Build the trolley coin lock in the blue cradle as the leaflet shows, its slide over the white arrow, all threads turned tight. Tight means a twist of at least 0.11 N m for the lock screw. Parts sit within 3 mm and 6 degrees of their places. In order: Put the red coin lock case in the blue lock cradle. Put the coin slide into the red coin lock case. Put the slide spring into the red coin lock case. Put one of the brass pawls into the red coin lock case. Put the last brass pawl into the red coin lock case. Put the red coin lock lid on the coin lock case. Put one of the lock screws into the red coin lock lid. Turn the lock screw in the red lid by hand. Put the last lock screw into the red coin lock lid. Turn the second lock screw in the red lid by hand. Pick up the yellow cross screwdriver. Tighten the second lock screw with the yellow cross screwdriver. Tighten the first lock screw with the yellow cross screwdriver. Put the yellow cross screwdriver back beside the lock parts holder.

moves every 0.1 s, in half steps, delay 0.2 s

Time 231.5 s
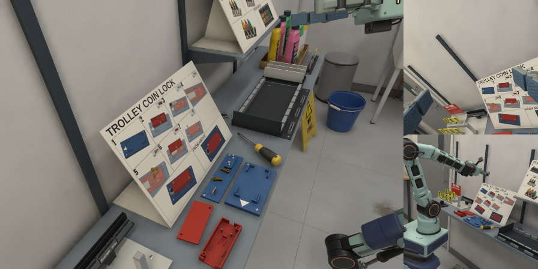C538 R546540390400510500503539592138e683507340

hold
R496500499499500498500
R491500497501500496500
R480516492501502489500
R469542489499502484500
R458568486500502479500
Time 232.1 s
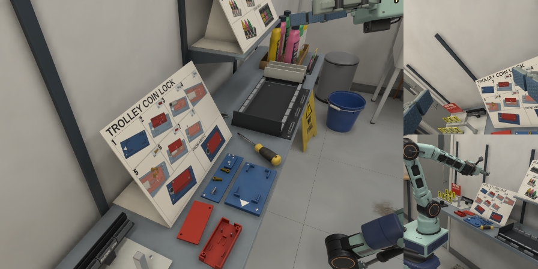C538 R544541390401514500505539592138e682506340

R453582484501502477500
R450588480500504475500
R448588481500506475500
R447588479501504477500
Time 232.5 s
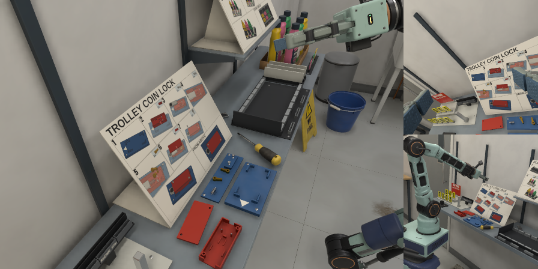C538 R534558386405531502514537592138e671503344

R445586480501504477500
R445584478501506477500
R443584474503506476500
R445584472503504476500
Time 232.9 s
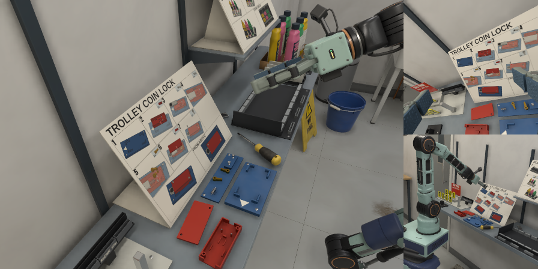C538 R522577381412547506524533591138e654500349

R446580469501504477500
R450582461501506477500
R456580453502506479500
R466578448503506478500
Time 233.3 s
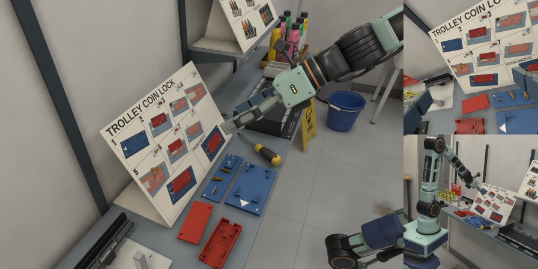C538 R510596374423563509533527591138e635501352

R477580440503506478500e427520483
R488578437502506479500e434520477
R499576431503504476500e441522479
R505576431503506476500e443526480
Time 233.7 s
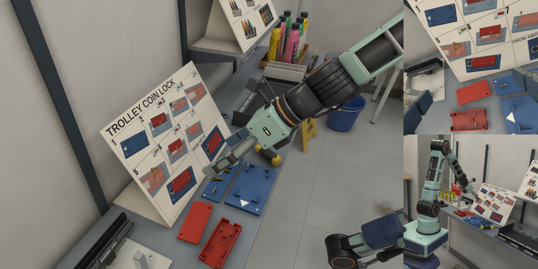C538 R505614361435575514541518589138e619506349

R510576432503506476500
R511574436503506476500
R511574442501504477500
R507562458500504481500
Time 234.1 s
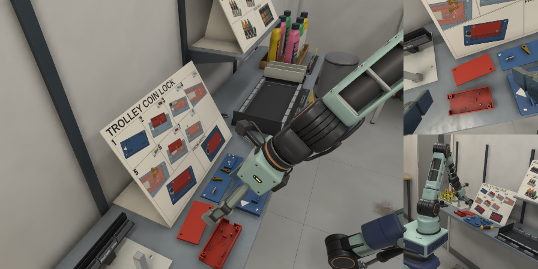C538 R507630346451585519547508588138e606512345

R502548479502504487500
R499530492502502493500
hold
R500500500
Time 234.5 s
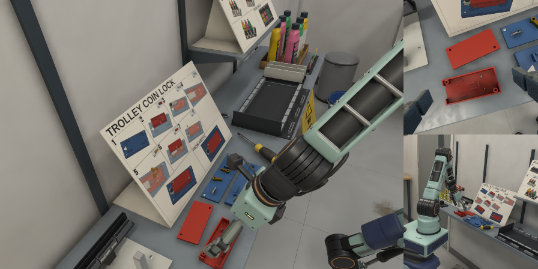C538 R507641340461590522550501586138e597518343

hold
hold
R502498499
R503494497
R506498492499500498500
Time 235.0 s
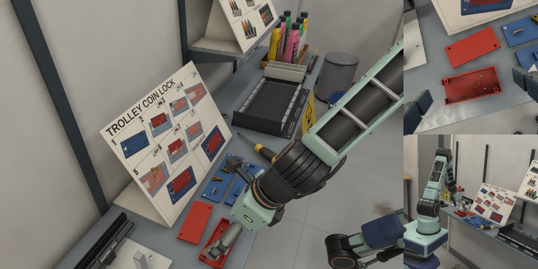C538 R508641340461589521550501587138e597518343

R509512489
R505520490501500496500
R503522495
R500516500499500498500
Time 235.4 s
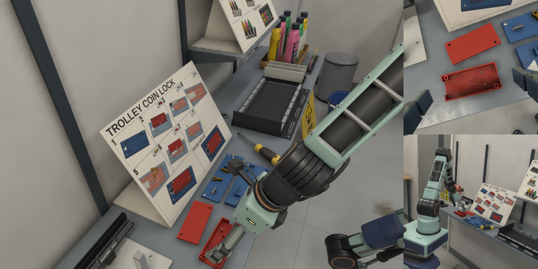C538 R509643338463590521550500587138e596519342

hold
hold
hold
R496510499
R493520498
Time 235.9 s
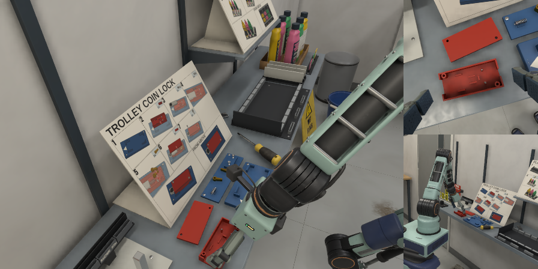C538 R509645338463591521550500587138e595520342

R494524500501500497500
R494522502
R496524501
R496522501
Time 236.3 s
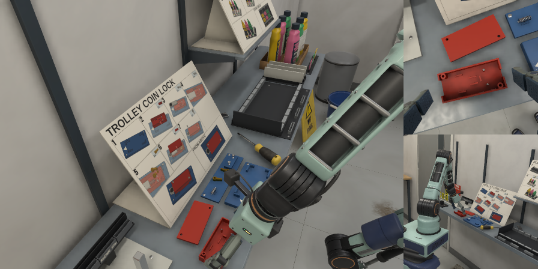C538 R508649338464591522550499587138e591523341

R496512501
hold
hold
R502500499500500500460
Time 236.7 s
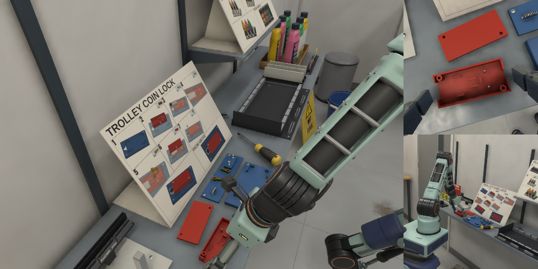C538 R507653339464591522550499586138e589524340

R500500500500500500460
R500500500500500500460
R500500500500500500460
R500500500500500500460
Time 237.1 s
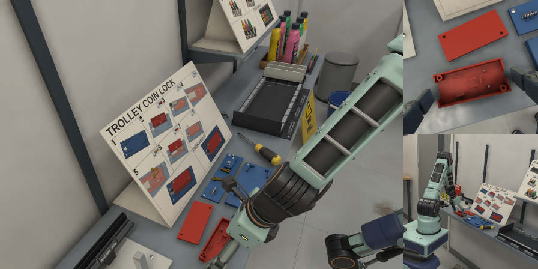C538 R507653339464591522550499586124e589524340

R500500500500500500490
R500498500500500500490
R501486504500500500490
R504472511
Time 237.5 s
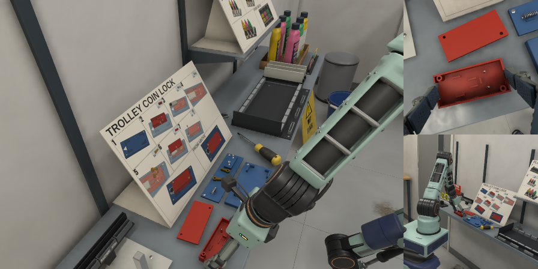C538 R507652339464591522550499586119e590524341

R514466531500498500500
R524466555
R534468573498498501500
R542472585500498500500
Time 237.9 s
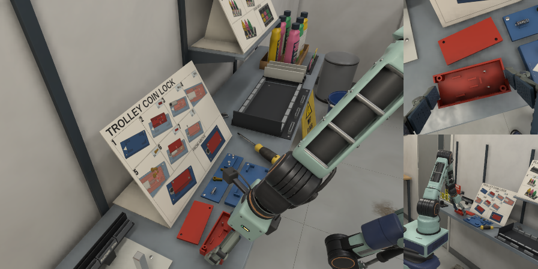C538 R509647343464591521549499587119e595519345

R551480589502498499500
R558490589502498499500
R560496590502498499500
R557498585499496498500
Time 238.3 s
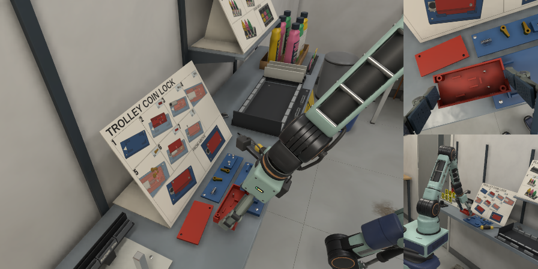C538 R519641362463591521548499588119e606512354

R548500577
R535504562500498500500
R520514538
R511518520
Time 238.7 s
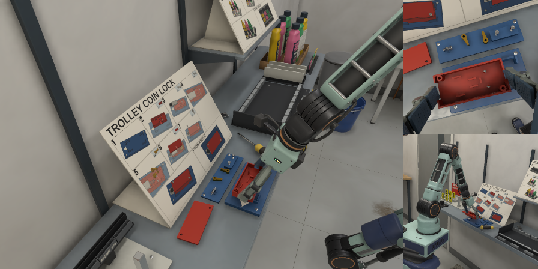C538 R530641380463591519546500589119e613509361

R505514509
hold
hold
hold
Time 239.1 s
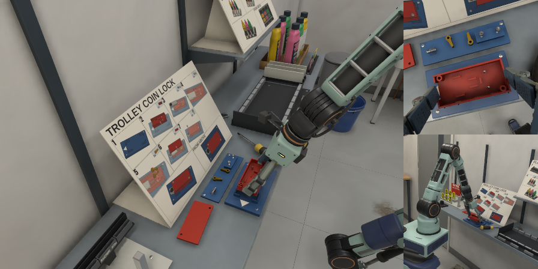C538 R533644384463591519545500589119e611510362

R500506500
R499512498
R499516498
R500516500
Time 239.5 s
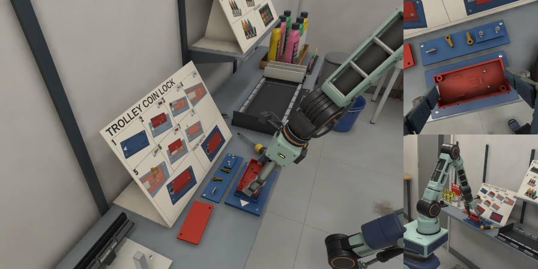C538 R533645384463591519545500589119e610511361

R500516500
R500514500
R500508500
hold
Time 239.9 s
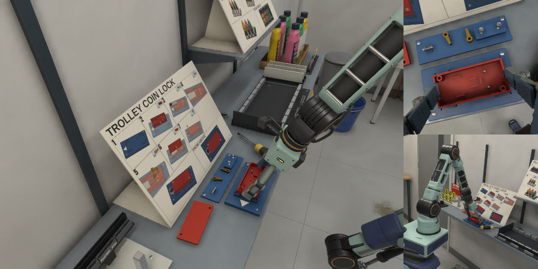C538 R533649384463591519545500589119e606512359

hold
R500500500500500500511
hold
hold
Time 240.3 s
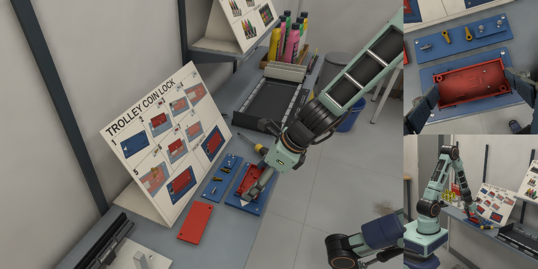C538 R533649384463591520545499589119e606512358

hold
R500498500
R500484500
R501468502500498500500
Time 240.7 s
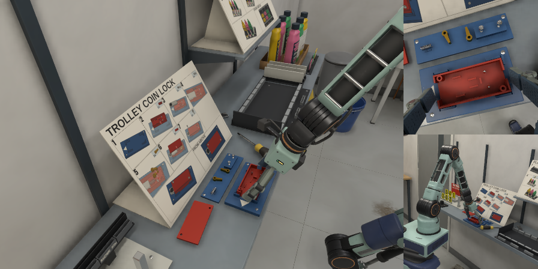C538 R533649384463591519545499589130e606512358

R498458513501494502500
R493454530499492503482
R487458550497488503500e540494561
R484464568497486505473e537502570
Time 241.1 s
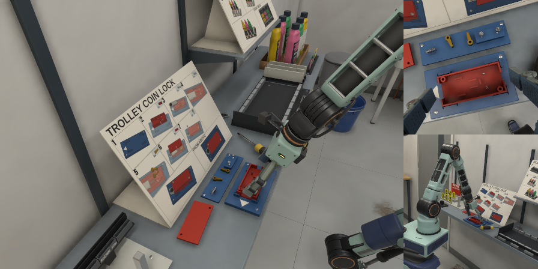C538 R532642385461590519543500590130e615509366

R483468577497484505500e538510580
R486470586498484507500
R490472593499482509491
R495474602497480511500
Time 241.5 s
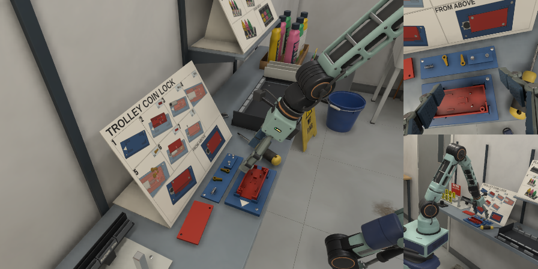C538 R528634400457589512533503594102e623511382

R503478608495480512487e581560629
R515484611494482514500e601584638
R526490607495482516487e610602627
R538496605495482518500
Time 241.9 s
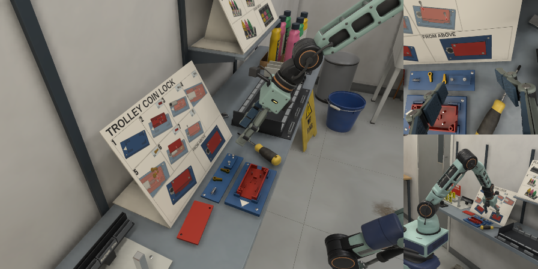C538 R528628422449586503518508598084e640524409

R551504599496482520477
R558512591498482520500
R563518587497482518500
R564524582497482518500
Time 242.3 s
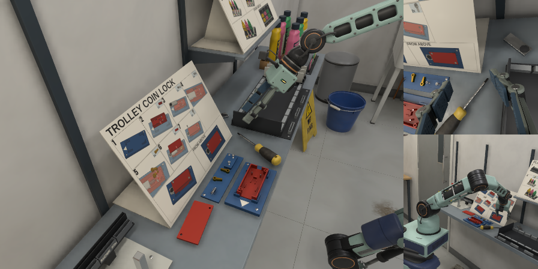C538 R537627444438578492503512599063e663548427

R560528575497484518500
R553530573499486515500
R533528563502488512500
R508526552502492508500
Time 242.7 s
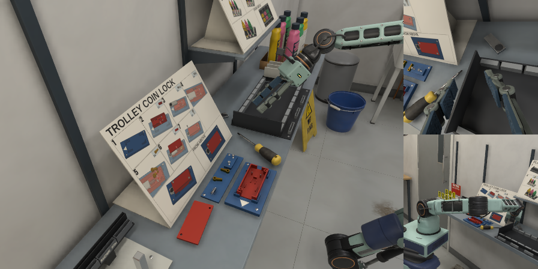C538 R551632463429568482488514598055e677573433

R480524542502492506500
R448522535504492505500
R423520529508492504500
R411514518511494501500e406506515
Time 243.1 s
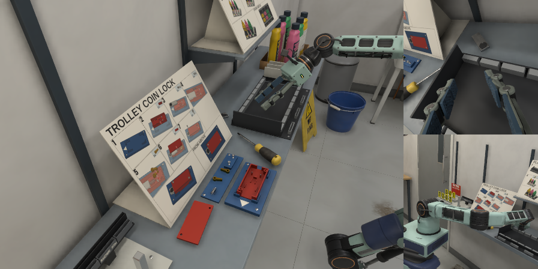C538 R550638474427564477479512597055e669585437

R405510512511498494500
R409508506513500489500
R427510502515502487500
R448514500513504488500
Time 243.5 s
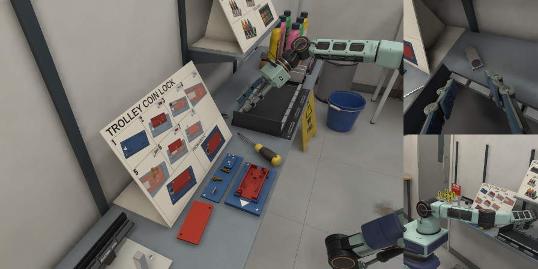C538 R531641477429566477475506597055e648585439

R468516500510504491500
hold
hold
hold
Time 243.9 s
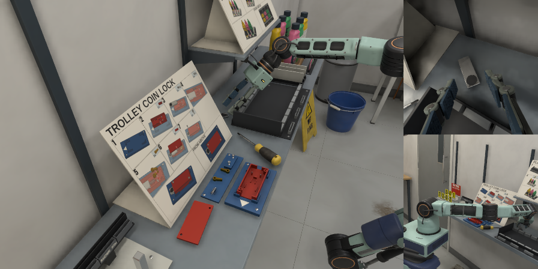C538 R521644477434573483476501597055e639582438

hold
R495506497501500497500
R490512495
R489516493
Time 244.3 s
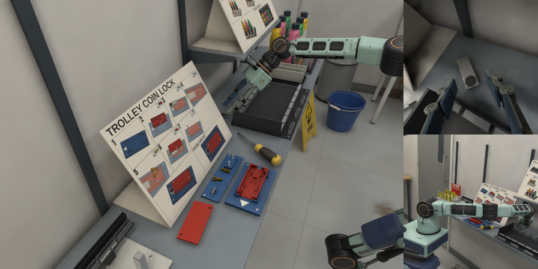C538 R521644477434574484477500597055e639582438

R492516496500498500500
R493516498
R493516498
R496510499
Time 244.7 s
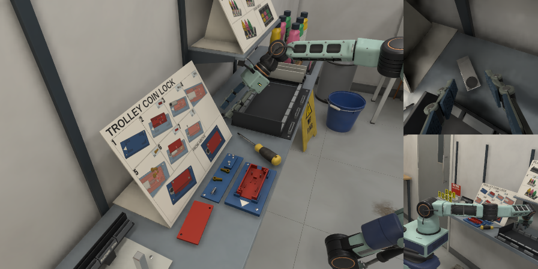C538 R519648476435574484476500597055e636584438

hold
hold
R500500500500500500460
R500500500500500500460
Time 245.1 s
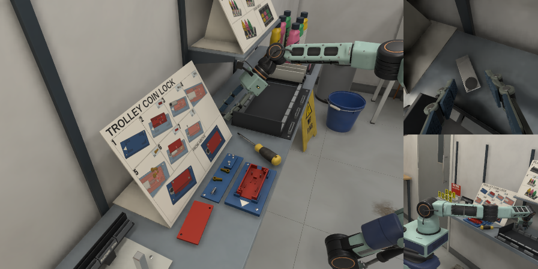C538 R518650476435574484476500597055e636585438

R500500500500500500460
R500500500500500500460
R500500500500500500464
hold
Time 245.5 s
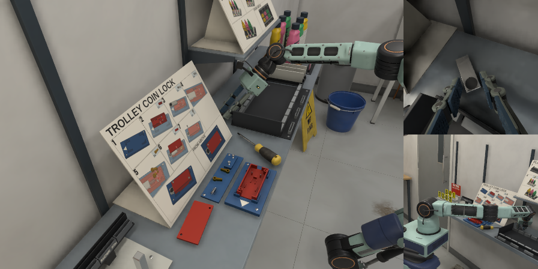C538 R518650476435574484476500597028e636585438

hold
hold
hold
hold
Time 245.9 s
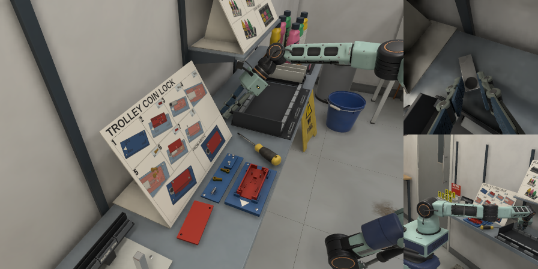C538 R518650476435574484476500597027e636585438

R504482499501502502500
R510466499501504504500
R528462497500504506500
R544472492498506507500
R554480491497508505500
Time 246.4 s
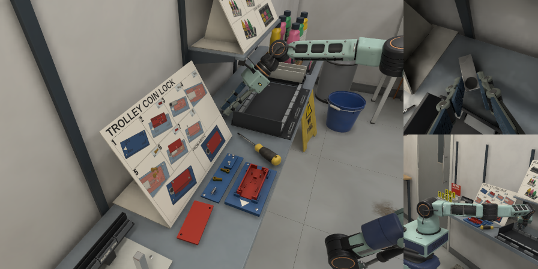C538 R521644476433573486478499598027e642581438

R560484489496510501500
R569488486493514498500
R576488482492518494500
R583486478490524488500e567424472
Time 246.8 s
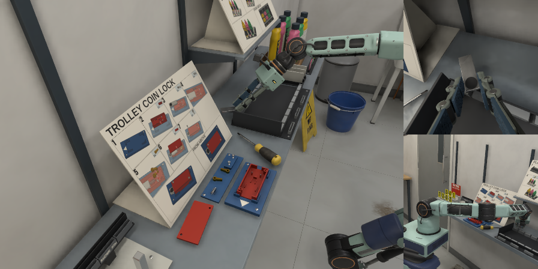C538 R534641473431571490487501599027e659575437

R586484474489530485500
R581478472489530485500
R574476468488530483500
R560472464488530483500
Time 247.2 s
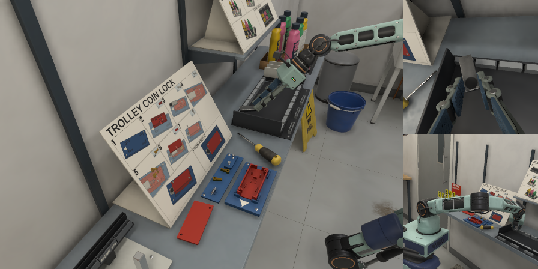C538 R553637468436577500509508599027e672556430

R543464459491528484500
R521456453491528486500
R496450447493528485500e460416441
R472450444493528483500e439420442
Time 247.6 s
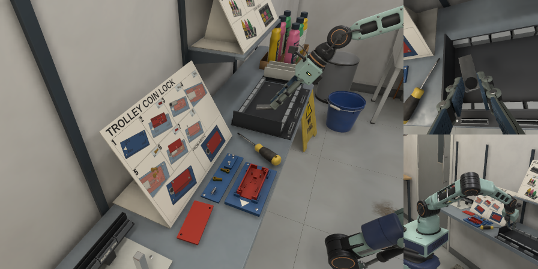C538 R563629459446584507533513594027e672535416

R458452442493530485500e419422436
R449458439495534485500e410430430
R448462437498534486500
R447466439500534487500
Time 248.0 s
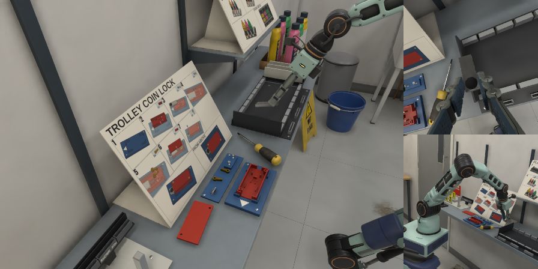C538 R555619446460590515556511582027e656518402

R446470435500534487500
R447476433500534487500
R453482431501534489500
R455488426503536491500
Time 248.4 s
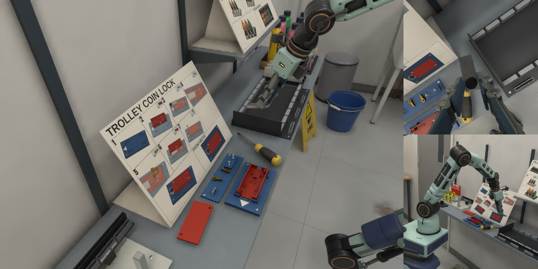C538 R544613432474594523576504565027e638511390

R459494423506536492500
R460498422506536492500
R466504421506536494500
R470510419508536493500
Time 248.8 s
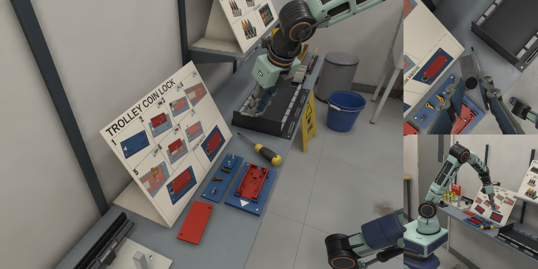C538 R535611416488594532590497542027e624511383

R474512420511534494500
R476518419511534496500
R479522421512534498500
R481524422512534498500e427536475
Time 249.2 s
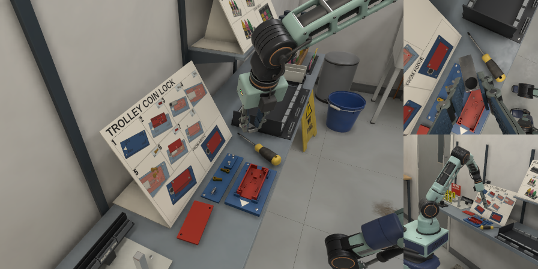C538 R529614398502591541598490516027e608516377

R483526421515534500500
R484532425517532501500
R487536426517532501500
R488544430518532503500
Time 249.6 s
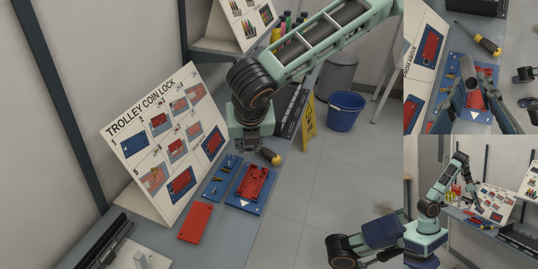C538 R525620381515586549599489489027e592524370

R491552438518530503500
R493562452518528505500
R493564471518524505500
R496554487516518503500
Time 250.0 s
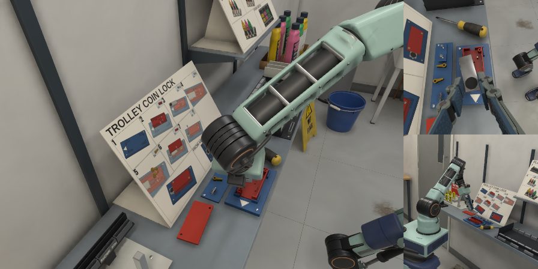C538 R523631367526578556594494465027e578537359

R496540495509512503500
R497522499505506503500
hold
hold
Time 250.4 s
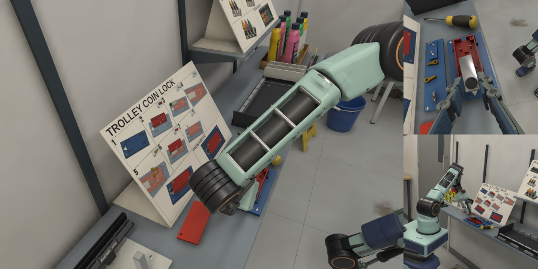C538 R522640366530574560590500455027e572546354

hold
R501506502500504500500
R503512501499506498500
R501516502499506498500
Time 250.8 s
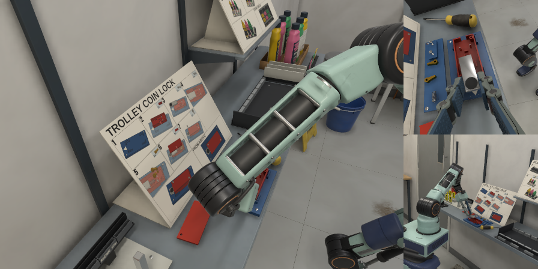C538 R522641366531574560589500455027e572546354

R501518502
R500518500
R500516500
hold
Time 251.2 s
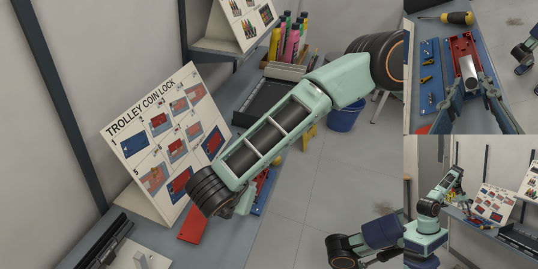C538 R522644366533574559588499452027e570549354

hold
hold
R500500500500502500510
hold
hold
